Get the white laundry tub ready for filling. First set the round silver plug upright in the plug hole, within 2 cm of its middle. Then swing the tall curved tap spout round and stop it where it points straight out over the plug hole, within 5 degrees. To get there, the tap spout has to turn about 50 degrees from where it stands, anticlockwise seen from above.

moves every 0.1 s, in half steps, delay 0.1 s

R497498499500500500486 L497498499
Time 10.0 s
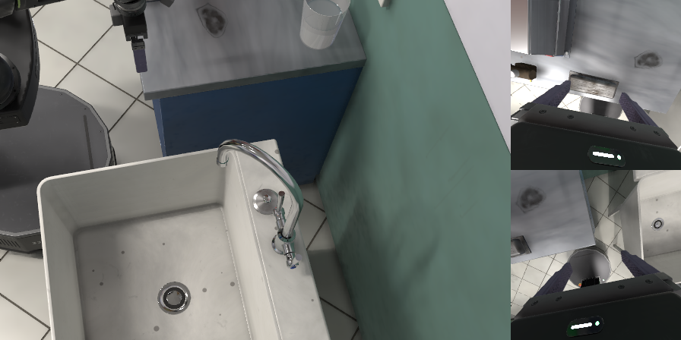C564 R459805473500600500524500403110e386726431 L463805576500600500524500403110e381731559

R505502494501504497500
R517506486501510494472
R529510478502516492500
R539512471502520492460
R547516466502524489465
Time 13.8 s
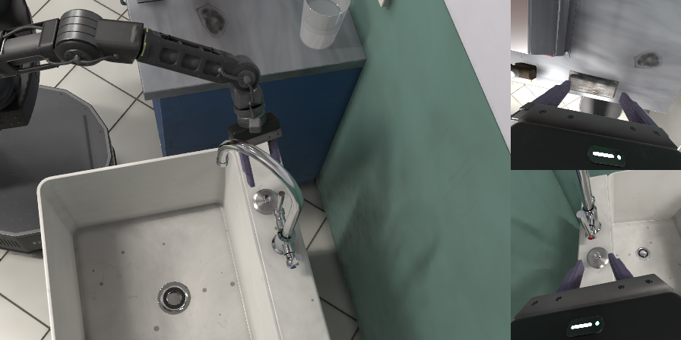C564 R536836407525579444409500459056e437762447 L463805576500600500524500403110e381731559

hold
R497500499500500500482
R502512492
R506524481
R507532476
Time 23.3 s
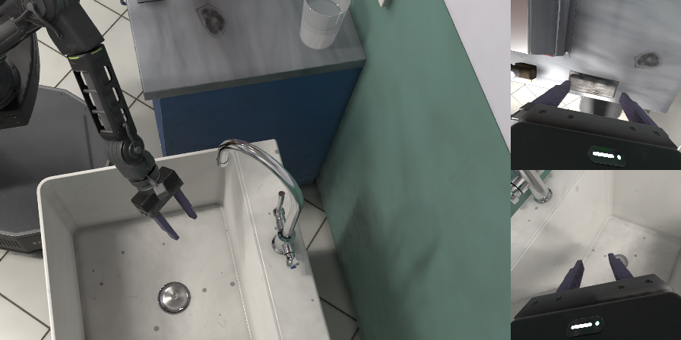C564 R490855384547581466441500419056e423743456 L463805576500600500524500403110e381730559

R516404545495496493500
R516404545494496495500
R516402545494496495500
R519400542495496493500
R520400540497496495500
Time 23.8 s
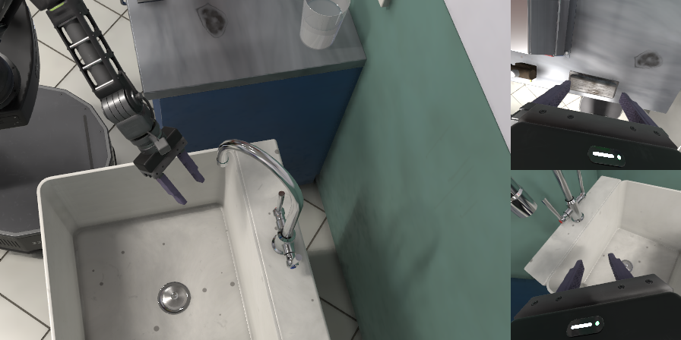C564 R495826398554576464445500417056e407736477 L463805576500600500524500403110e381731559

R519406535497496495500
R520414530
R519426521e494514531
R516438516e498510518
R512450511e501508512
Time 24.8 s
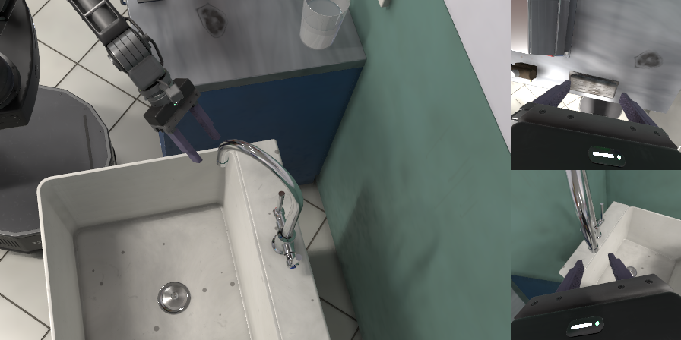C564 R502799407556575464446500416056e404741490 L463805576500600500524500403110e381730559

hold
R505498494499500498488
R520500486
R531500479500500500500
R535498476
R530498480
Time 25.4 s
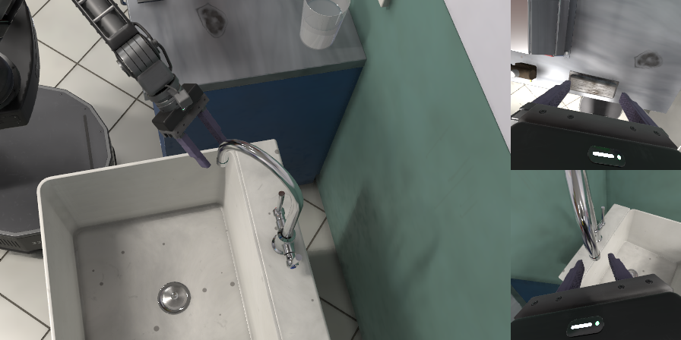C564 R509799403556575464446500416045e410743486 L463805576500600500524500403110e381730559

R522498483
R514498488
hold
hold
hold
R498498501500500500476
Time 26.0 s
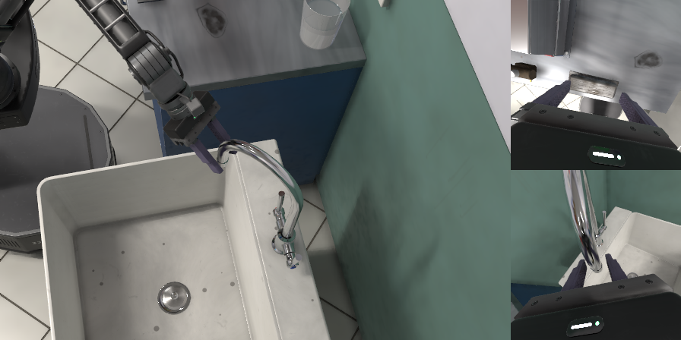C564 R512799400556575464446500416044e413744483 L463805576500600500524500403110e381730559

hold
hold
hold
hold
hold
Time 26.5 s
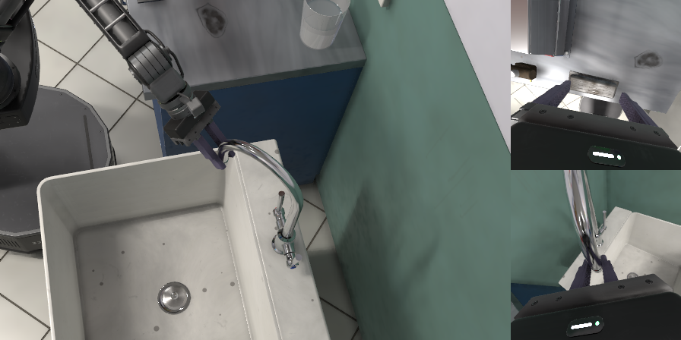C564 R512799400556575464446500416023e413744483 L463805576500600500524500403110e381730559

R494498495500498500500
R488498486500496500500
R482498474500496500500
R478498464499494498500
R476498454499492498500e487470456
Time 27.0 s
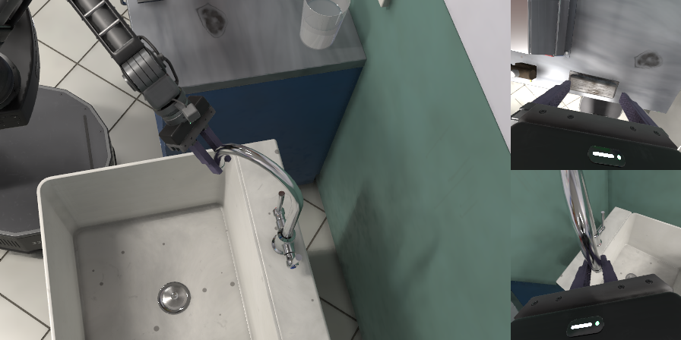C564 R509799395558574467450500413023e411740478 L463805576500600500524500403110e381730559

R474498445500490500500
R477498438500490500500
R482498435500490500500
R486498434500488500500
R490498436500488500500
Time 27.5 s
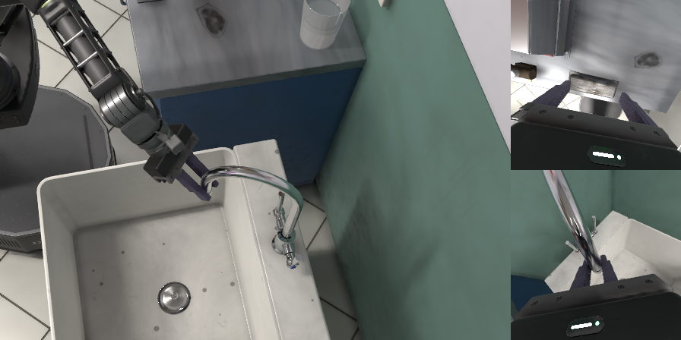C564 R504799379561575473460500408023e410733461 L463805576500600500524500403110e381730559

R495498443500490500500
R499498450499492498500e504500442
R502498457499492498500e502502450
R502498464500494500500e507506461
R502498472500496500500
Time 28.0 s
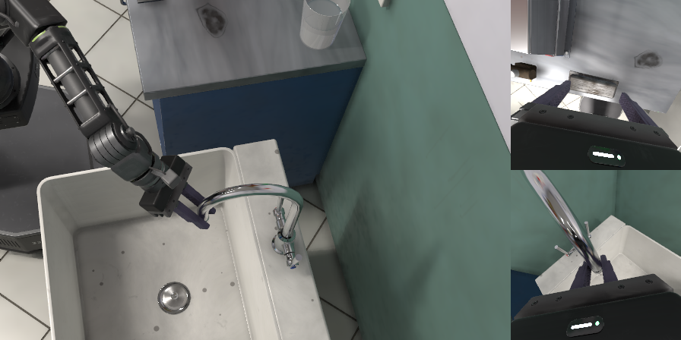C564 R505799365563575479468500405023e411733446 L463805576500600500524500403110e381731559

R503498479
R501498487499500498500
R499498496499500498500
hold
hold
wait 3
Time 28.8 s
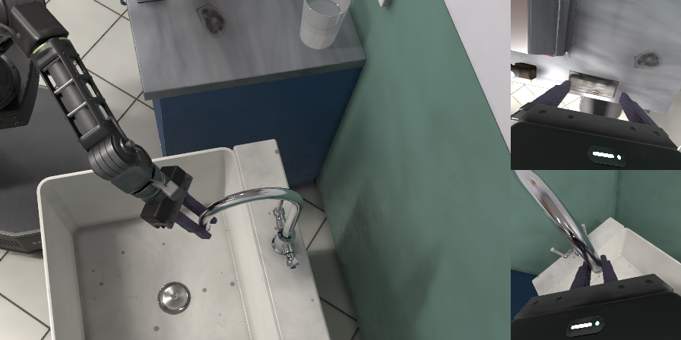C564 R505799362563575480470500405023e412734443 L463805576500600500524500403110e381730559

hold
R498500501500500500515
hold
hold
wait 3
R488494503500500500532
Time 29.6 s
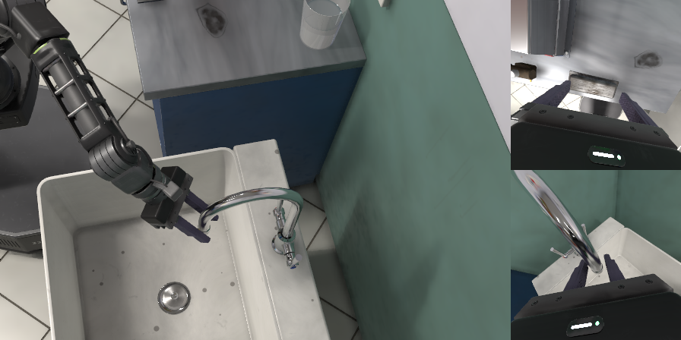C564 R506800362563575480470500405038e412735443 L463805576500600500524500403110e381730559

R471492510
R452488516
R436486520
R426486524
R423486526500500500500
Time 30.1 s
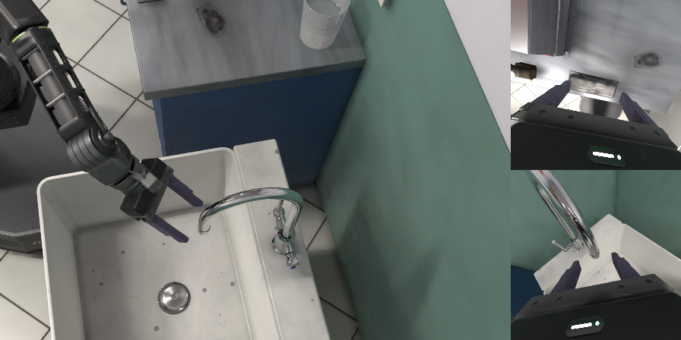C564 R492797366564574480469500405070e402728448 L463805576500600500524500403110e381730559

R428486525
R437488521
R450492515e479494529
R462492512
R474494508
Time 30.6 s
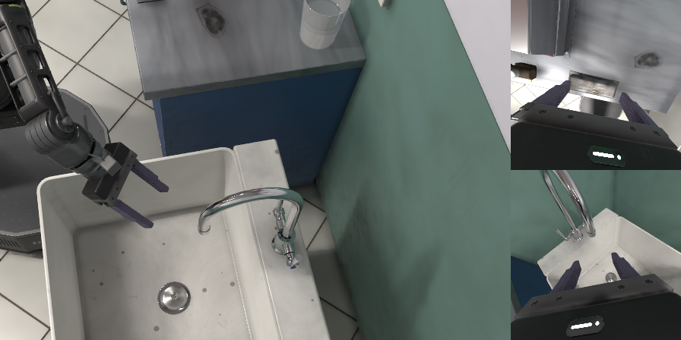C564 R477794371564574479469500405070e394725458 L463805576500600500524500403110e381731559

hold
hold
hold
hold
hold
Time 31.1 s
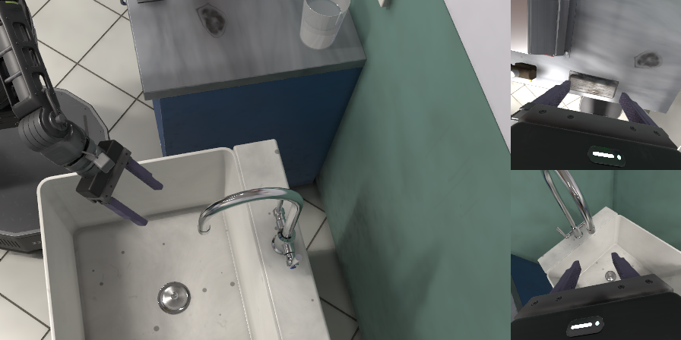C564 R476794372563575480469500405070e394725459 L463805576500600500524500403110e381731559

hold
hold
hold
hold
hold
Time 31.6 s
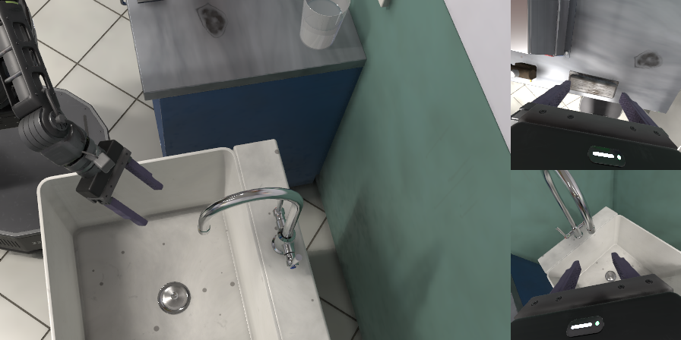C564 R476794372563575480469500405070e394725459 L463805576500600500524500403110e381731559

done
